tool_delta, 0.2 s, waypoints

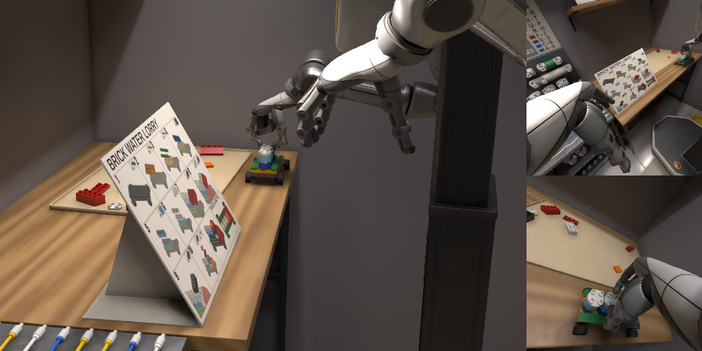R 17 491 1822, -5 100 -3, -88 -2 47, 14, tips 16 28 122, 19 68 123, 7 49 68, -11 46 61. L 128 233 929, 15 94 30, 90 0 -44, 104, tips 9 10 133, 25 -112 135, 6 -113 135, -11 -113 131. Base. Camera 578, 1 30 95, 100 -2 0

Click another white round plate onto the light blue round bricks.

R500500510500500500486t500512497i502488495m500500500r500500500 L500499500i500500500 B500500500
